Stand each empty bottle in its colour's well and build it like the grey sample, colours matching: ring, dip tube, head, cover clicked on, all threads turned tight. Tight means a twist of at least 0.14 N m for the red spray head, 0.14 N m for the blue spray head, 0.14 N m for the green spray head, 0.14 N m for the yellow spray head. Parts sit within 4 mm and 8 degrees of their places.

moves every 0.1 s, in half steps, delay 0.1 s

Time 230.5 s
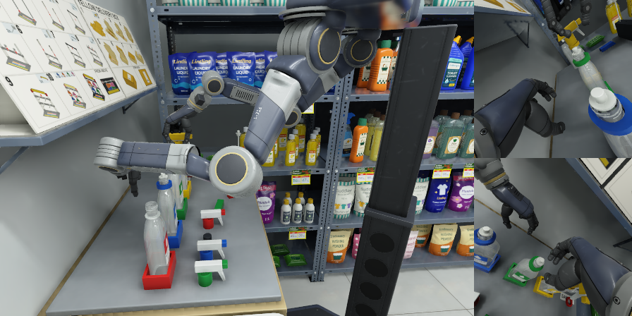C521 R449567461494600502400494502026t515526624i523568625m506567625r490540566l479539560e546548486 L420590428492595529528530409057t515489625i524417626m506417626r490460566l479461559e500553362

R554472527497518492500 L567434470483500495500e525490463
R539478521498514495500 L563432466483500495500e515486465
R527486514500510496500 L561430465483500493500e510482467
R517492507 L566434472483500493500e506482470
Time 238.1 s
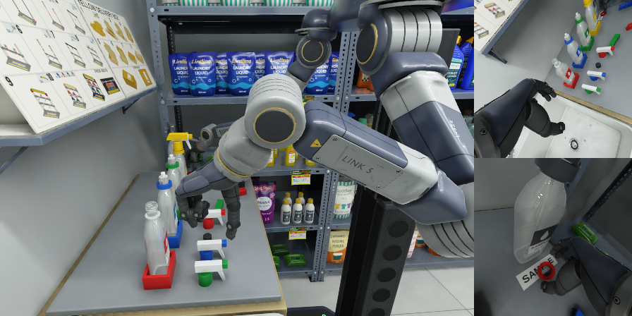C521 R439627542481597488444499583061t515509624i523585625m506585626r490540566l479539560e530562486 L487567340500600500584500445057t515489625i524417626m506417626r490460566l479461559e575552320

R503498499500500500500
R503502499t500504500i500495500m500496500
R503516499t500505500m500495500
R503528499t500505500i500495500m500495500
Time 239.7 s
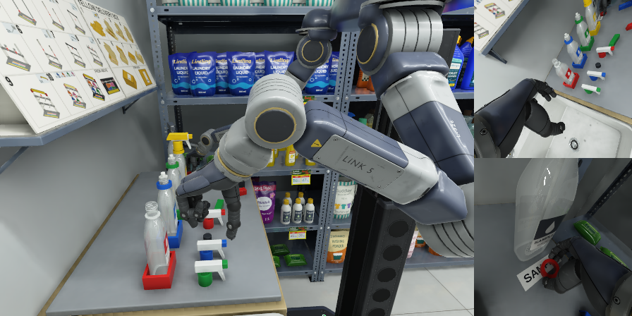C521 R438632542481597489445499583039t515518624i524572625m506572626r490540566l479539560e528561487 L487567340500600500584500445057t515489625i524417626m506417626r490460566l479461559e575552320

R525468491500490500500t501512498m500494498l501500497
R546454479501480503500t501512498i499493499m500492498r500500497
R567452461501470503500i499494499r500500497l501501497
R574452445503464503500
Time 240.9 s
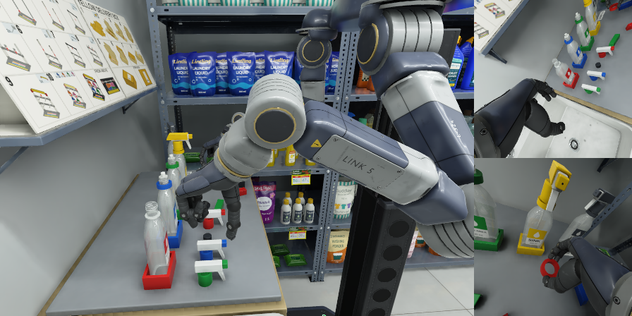C521 R468606502486597482405492530036t515520624i524571625m506571626r490541557l479541552e568570471 L487567340500600500584500445057t515489625i524417626m506417626r490460566l479461559e575551320

R515464400498462504500
R509464397498462504500
R507464398498462504500
R500464398498462504500
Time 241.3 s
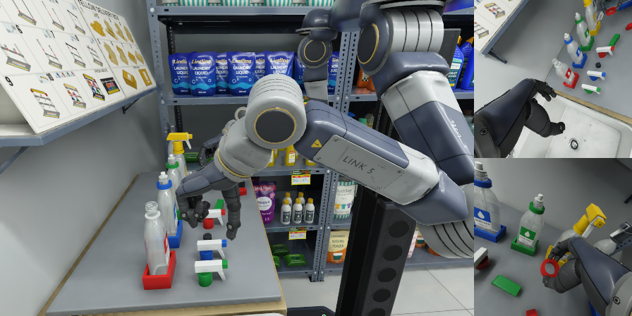C521 R471598479489597478401489502036t515520624i524571625m506571626r490542556l478541551e575569471 L487567340500600500584500445057t515489625i524417626m506417626r490460566l479461559e575551320

R496466398498462504500
R493468399498464504500
R490468398498464504500
R485468398498462504500
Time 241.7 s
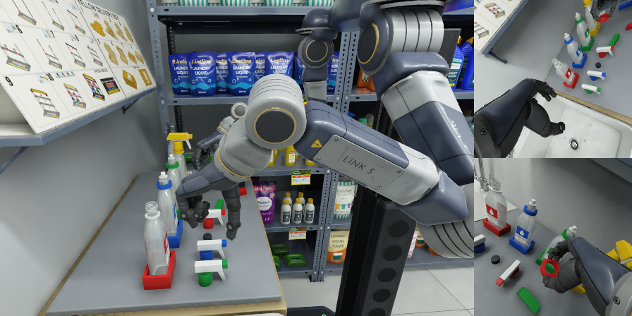C521 R470591456493597475404486474036t515520624i524571625m506571626r490542556l478542551e572570473 L487567340500600500584500445057t515489625i524417626m506417626r490460566l479461559e575551320

R483468397498462504500
R481468398498464506500
R478470399496464505500
R475470400497462503500
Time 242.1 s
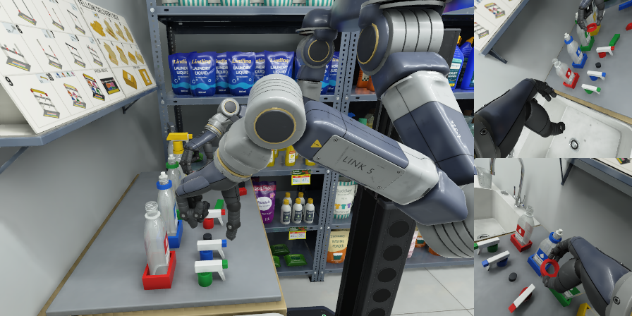C521 R466584433497596473416483448036t515520624i524571625m506571626r490542556l478542551e559570475 L487567340500600500584500445057t515489625i524417626m506417626r490460566l479461559e575551320

R473470401497462503500
R468472401497464503500
R466474403496464505500e404468489
R464474402494464504500
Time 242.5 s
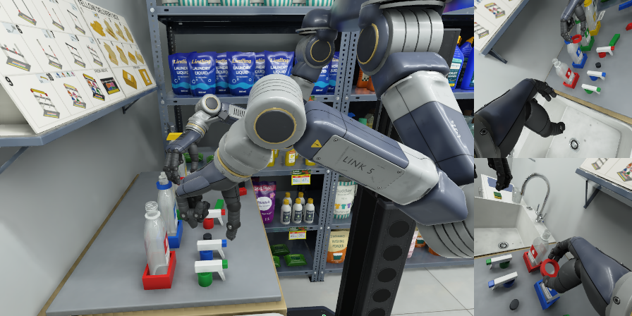C521 R459578410504596472434481427036t515520624i524571625m506571626r490542556l478542551e540567474 L487567340500600500584500445057t515489625i524417626m506417626r490460566l479461559e575552320

R462476407495464502500
R461480414497470503500
R464484426497480503500
R472494444497490501500
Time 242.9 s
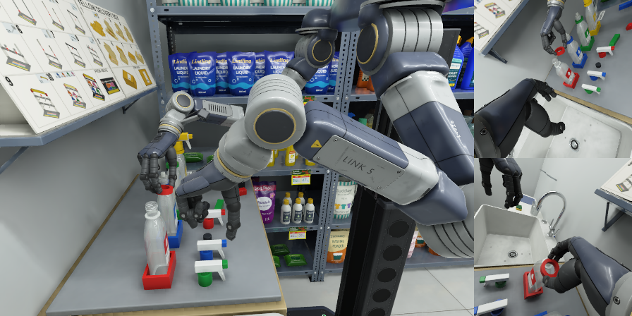C521 R451574390509595471455479413036t515520624i524571625m506571626r490542556l478542551e519557468 L487567340500600500584500445057t515489625i524417626m506417626r490460566l479461559e575551320

R480502465
R491504485
hold
hold
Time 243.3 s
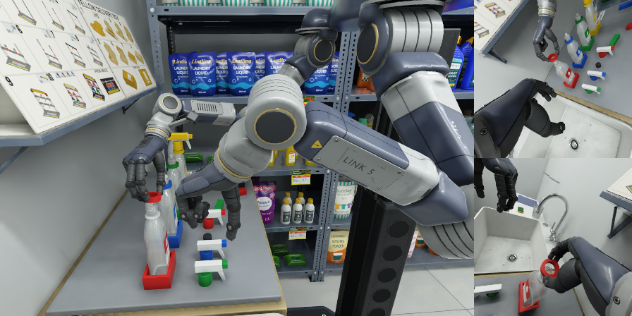C521 R447574383510595471457478412036t515520624i524571625m506571626r490542556l478542551e513551463 L487567340500600500584500445057t515489625i524417626m506417626r490460566l479461559e575552320

hold
hold
R502498501
R502498501
R500498500
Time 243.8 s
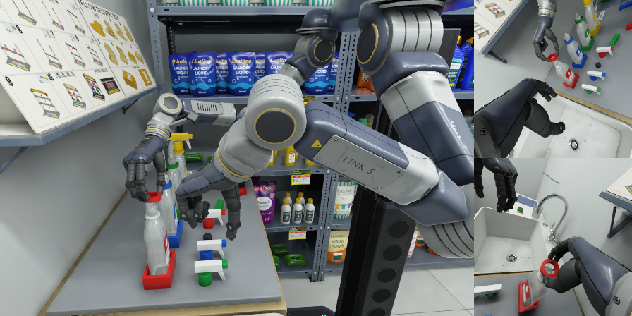C521 R447574383510595471457478413036t515520624i524571625m506571626r490542556l478542551e513551463 L487567340500600500584500445057t515489625i524417626m506417626r490460566l479461559e575552320

hold
hold
hold
R504504506497500501500
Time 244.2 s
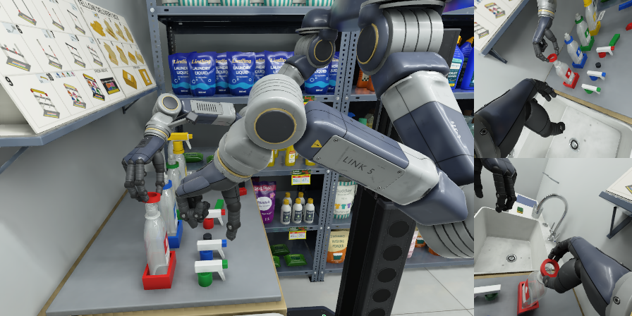C521 R446574383510595471457478413036t515520624i524571625m506571626r490542556l478542551e513550463 L487567340500600500584500445057t515489625i524417626m506417626r490460566l479461559e575551320

R505510509
R503512508498500499500
R503510503
R501506498
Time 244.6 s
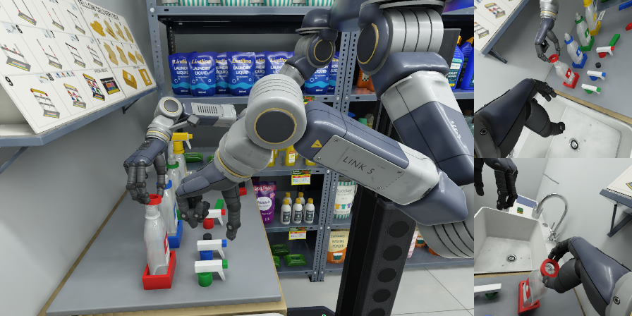C521 R446576383510595469457476413036t515520624i524571625m506571626r490542556l478542551e514552463 L487567340500600500584500445057t515489625i524417626m506417626r490460566l479461559e575551320

R500504496
R500502496505500498500
R501504498511500494500
R499506497519500491500
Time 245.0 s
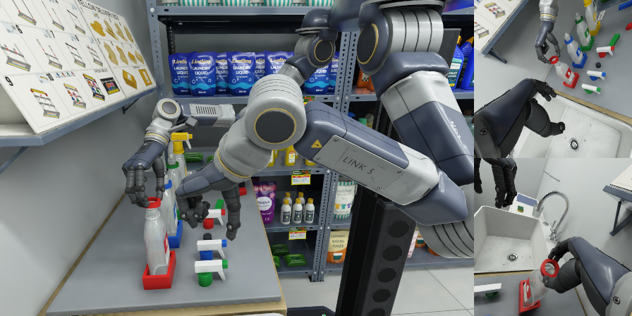C521 R446578382511595472457479412036t515520624i524571625m506571626r490542556l478542551e513551462 L487567340500600500584500445057t515489625i524417626m506417626r490460566l479461559e575552320

R500512496527500488500t502512498r500501499
R499522497522500490500
R500530500513500495500
R502522501505500498500
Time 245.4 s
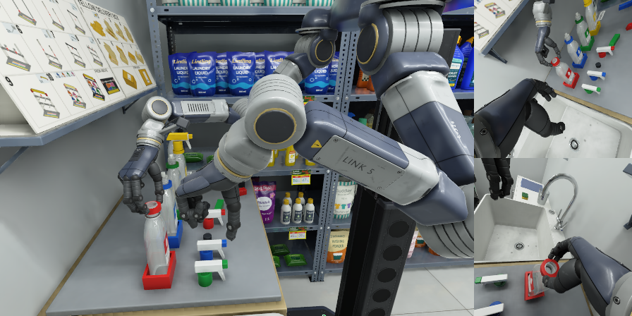C521 R446582382519597487456497410036t516520624i524571625m506571626r490543556l478542551e508544458 L487567340500600500584500445057t515489625i524417626m506417626r490460566l479461559e575551320

hold
R503498503500500500500
hold
R503498503t500509499i499496499m500495499
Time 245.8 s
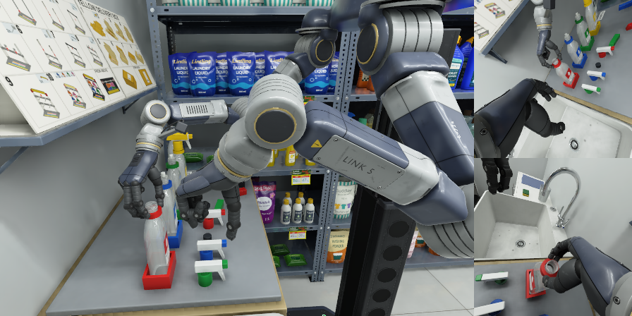C521 R446584382520597489456499410036t516520624i524571625m506571626r490543556l478542551e507543457 L487567340500600500584500445057t515489625i524417626m506417626r490460566l479461559e575552320

Rt500503500i500499500m500498500
R503496503t500499500i500501500m500501500
Rt500498500i500502500m500502500
Rt500497500i500503500m500503500
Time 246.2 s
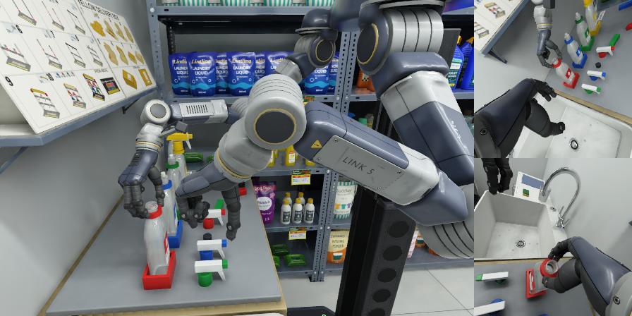C521 R446584382520597489456499410039t516518625i524572626m507572626r490543556l478542551e507543457 L487567340500600500584500445057t515489625i524417626m506417626r490460566l479461559e575552320

Rt500496500i500504500m500504500
Rt500493500i500510500m500510500r500498504l500500503
R502498501i500508500l500499503
Rr500498507l501498506
